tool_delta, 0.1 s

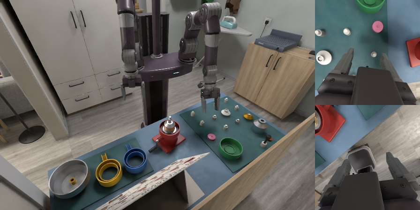R -138 529 705, 1 99 -14, -100 0 -8, 94. L 300 613 689, 10 91 -40, -97 -1 -24, 70. Base. Camera 740, -1 64 77, 100 1 0

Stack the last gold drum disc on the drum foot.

R500500500500500500500 L497440508508500485500 B500500500
